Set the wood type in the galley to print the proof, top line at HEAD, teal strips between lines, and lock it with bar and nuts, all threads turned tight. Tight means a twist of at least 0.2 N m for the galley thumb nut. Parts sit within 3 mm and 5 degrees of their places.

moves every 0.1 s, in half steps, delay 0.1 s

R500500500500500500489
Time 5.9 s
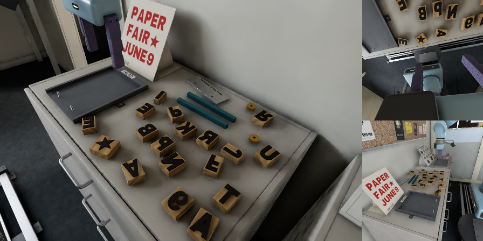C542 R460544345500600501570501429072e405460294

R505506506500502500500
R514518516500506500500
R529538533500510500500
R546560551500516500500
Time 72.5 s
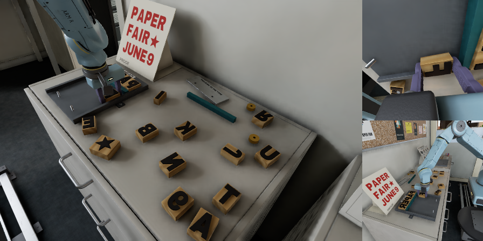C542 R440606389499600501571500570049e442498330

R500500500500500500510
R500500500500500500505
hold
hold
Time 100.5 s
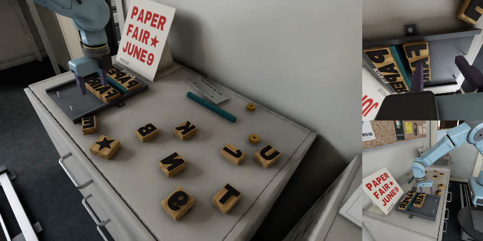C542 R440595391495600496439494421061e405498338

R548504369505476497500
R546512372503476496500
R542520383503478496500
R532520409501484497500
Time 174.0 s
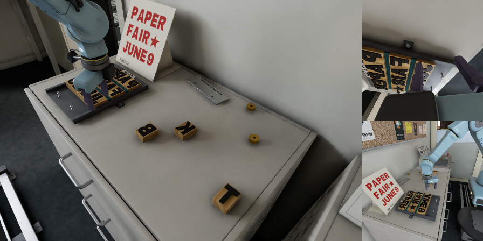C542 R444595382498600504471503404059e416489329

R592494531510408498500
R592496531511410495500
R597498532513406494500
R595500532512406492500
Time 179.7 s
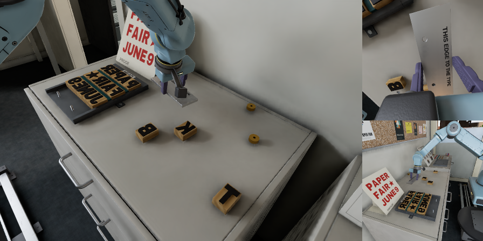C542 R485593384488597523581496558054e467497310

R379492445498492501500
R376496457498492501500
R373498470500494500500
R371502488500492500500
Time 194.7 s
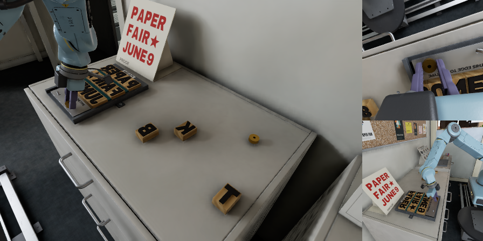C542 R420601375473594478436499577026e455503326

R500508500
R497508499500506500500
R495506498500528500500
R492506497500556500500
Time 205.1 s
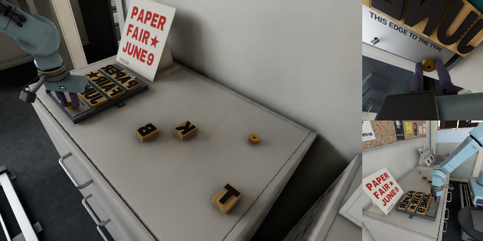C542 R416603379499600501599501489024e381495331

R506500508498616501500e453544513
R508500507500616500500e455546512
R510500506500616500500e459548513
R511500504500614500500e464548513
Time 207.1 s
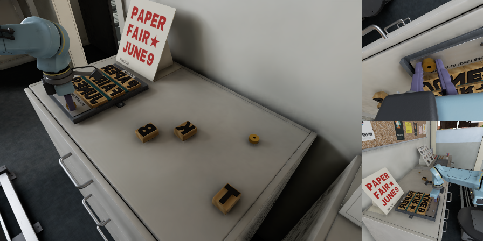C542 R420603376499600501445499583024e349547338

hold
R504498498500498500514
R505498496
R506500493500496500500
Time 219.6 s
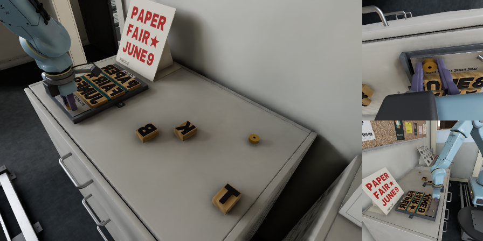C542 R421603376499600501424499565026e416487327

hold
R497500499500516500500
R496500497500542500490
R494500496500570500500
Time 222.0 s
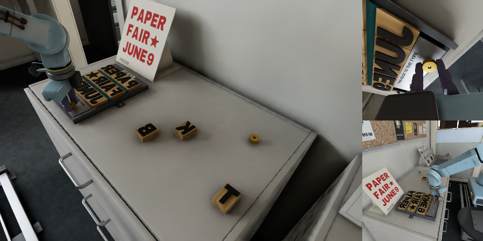C542 R419603381500600501493501400025e365512336

R508500494500612500500
R507500492501612502500
R505500491501612502500e472554507
R505500491500612500500
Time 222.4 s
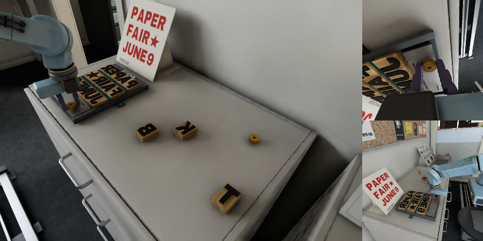C542 R421603380500600500421500438025e359522338

R502500490500610500500
R500500491500602500500
R499500494500586500500
R499500494500560500500
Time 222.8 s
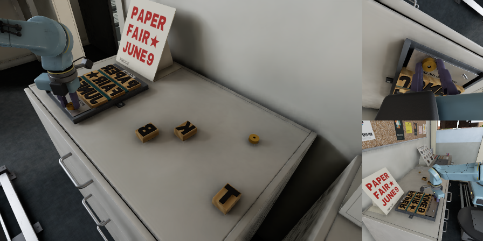C542 R422604378499600500401499514025e354533338

R500500496500526500500
hold
hold
R500500496500534500500
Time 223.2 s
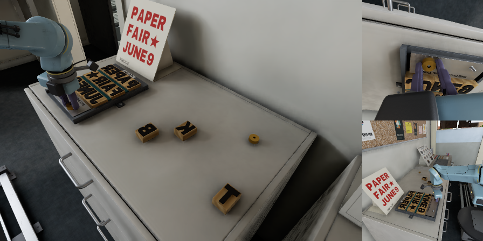C542 R422603377499600501408499539024e352536338

R499500494500560500500e487536500
R497500495500544500500
R501500497500518500500
hold
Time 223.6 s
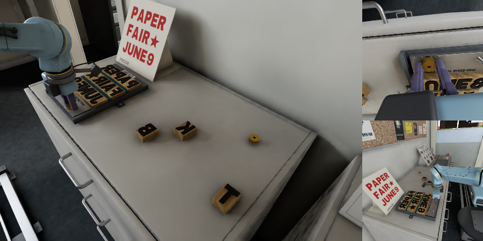C542 R421603377499600501421499561024e351541338

hold
R502500499500504500510
hold
hold
hold
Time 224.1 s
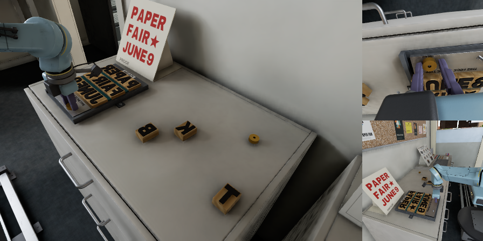C542 R421603376499600501422499563035e351541338

R500496500
R503490496
R503488496
R502486499
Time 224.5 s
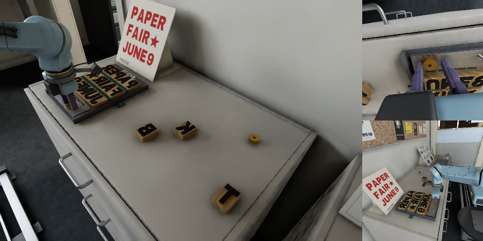C542 R422603376499600501423499563035e351540338

R510484498500490500500
R530480493499474498500
R549480488500450500500
R567482484500422500500
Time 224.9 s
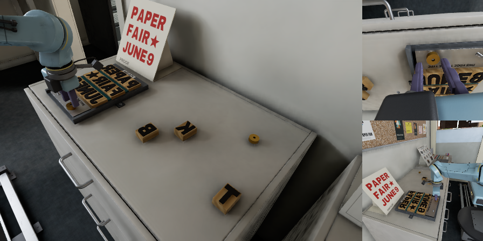C542 R423600376499600501419499559035e353536339

R579484480500406500503
R582488481500400500500e585434515
R582488481500400500500e587440512
R581490479500400500500
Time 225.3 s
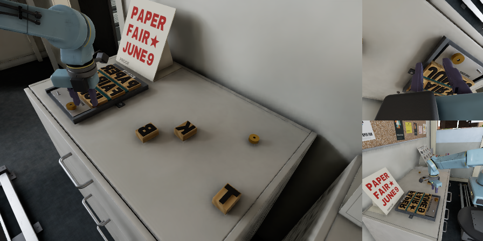C542 R438596372499600501400499504038e369521342

R583490478500398500500
R584494480499398498500
R584494480499398498500e599456493
R584494480500400500500e599462489
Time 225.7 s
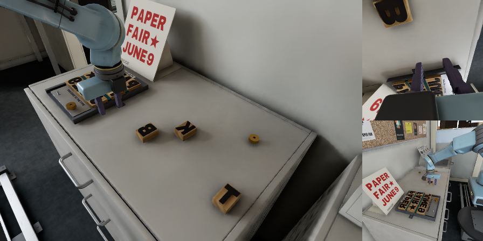C542 R459594367499600501432500427038e390508342

R582496481500402500500e599466484
R583498478500402500500e599470480
R581498479500402500500e597476476
R584498480500400500500e598482473
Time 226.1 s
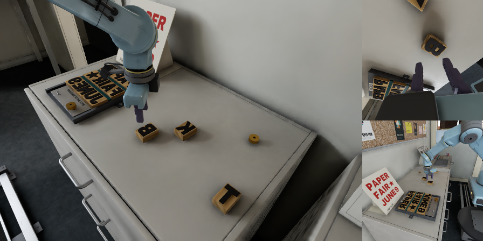C542 R475593363499600501491501400038e412500339

R585500479500398500500e597486472
R583502478500400500500e594492469
R583504478500400500500e590498466
R584506480500400500500e589504464
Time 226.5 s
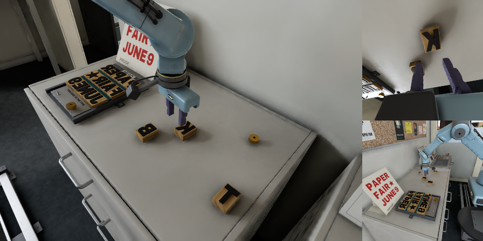C542 R495593358499600500569501428038e433497333

R584506480502400499500e587508463
R581506479502400499500e581512461
R581508479500400500500e581518461
R577508481500402500500e577522461
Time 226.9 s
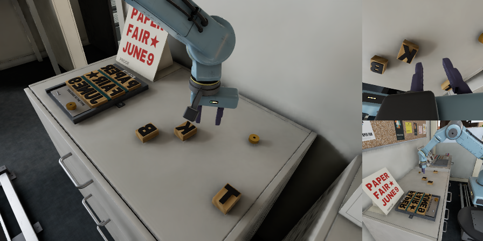C542 R514594354499600500600501496038e453499324

R577510481500402500500e574526460
R576512479502400499500e572530459
R576514482503404501500e567536459
R577514481500406500500e569546463
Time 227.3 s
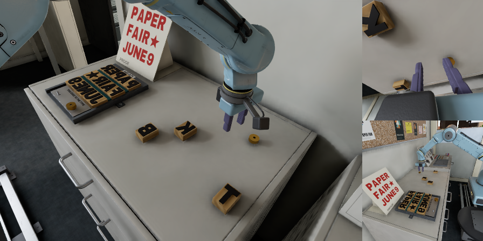C542 R531596350500600500576500565038e469505316

R569514483500424500500e556544469
R549512488500452500500
R530508493500474500500
R512504497
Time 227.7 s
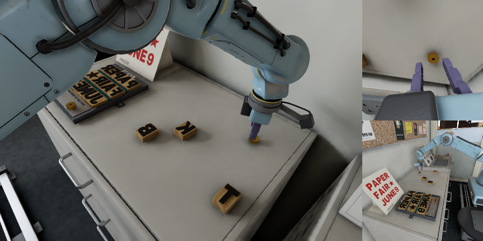C542 R545599346500600500530500595038e481514309

hold
hold
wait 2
R499510507
R500522513502500499500
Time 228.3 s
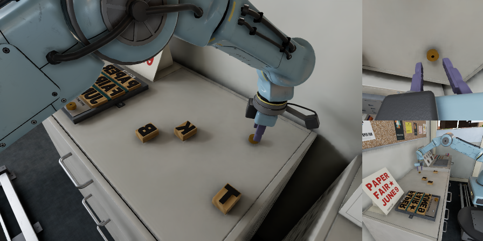C542 R547600346500600500527500596038e482515309

R499532512
R500534504
R500528504
R502518504
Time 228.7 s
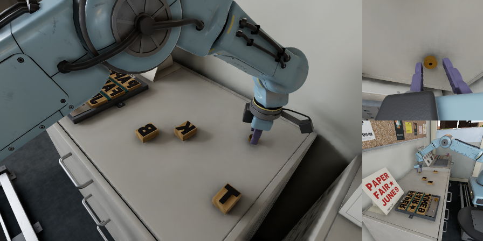C542 R547605348500600501527499596038e483519310

R502506504
hold
hold
hold
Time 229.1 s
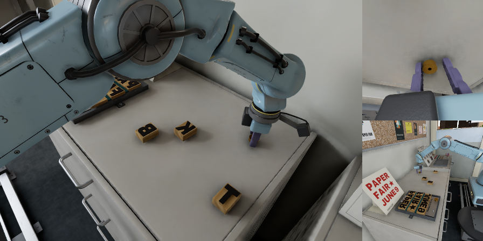C542 R547608348500600501527499596038e484521311

R500500500500500500481
hold
hold
hold
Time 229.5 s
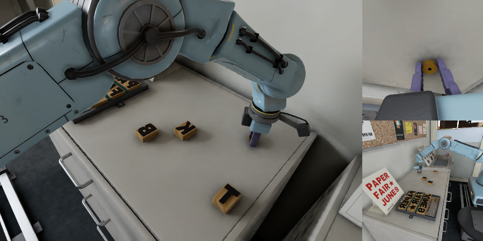C542 R547608348500600501527499596025e484521311

hold
hold
R500494500
R500482500500500500490
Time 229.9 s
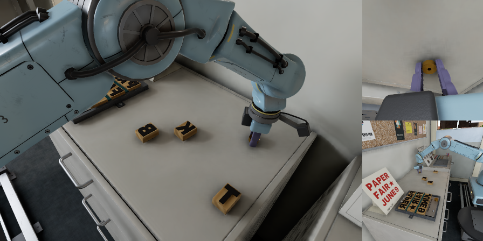C542 R547608348500600501527499596024e484521311

R500470500
R500460500
R488462503500498500500
R468470511500492500500
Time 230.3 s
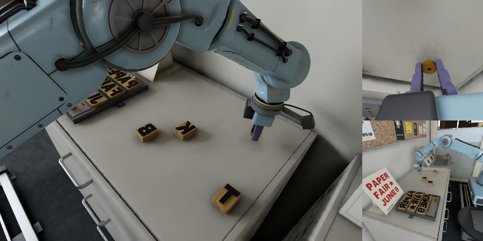C542 R547601348500600501526499596024e483518310

R435476522498486501500
R405478532498478501500
R387480536500472500500e433432516
R378484538500468500500
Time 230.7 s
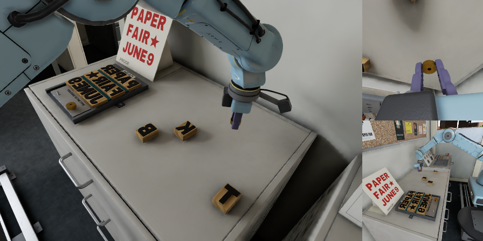C542 R534596353500600500516500599024e475507311

R378488538500468500500
R377490540501470502500
R376490541501470502500
R379492540500470500500
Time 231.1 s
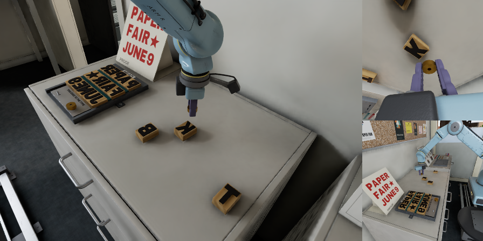C542 R504593362500600501490499599024e460494314

R375494539500470500500e435470517
R373496540500470500500e434476520
R377498540500470500500e440482518
R376500541501468502500e442488518
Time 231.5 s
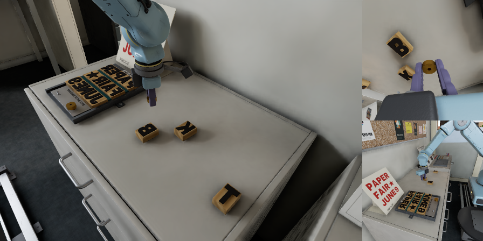C542 R476592370500600501467499595024e447488317

R377504539501470502500
R377504539500470500500
R379504540500470500500
R377508540500468500500
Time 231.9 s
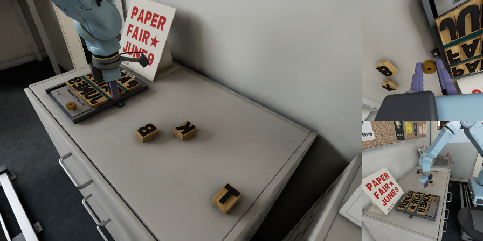C542 R449593379500600501446499584024e434486321

R377512540500468500500
R376512541500468500500
R383514538500470500500e440518528
R387516536501472502500e440522528
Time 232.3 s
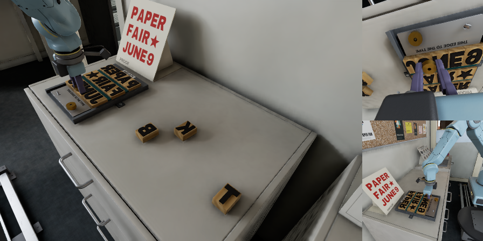C542 R422595388500600500428499569024e422488327

R409514528501478502500e456520523
R441512519500486500500
R469508510
R488504503
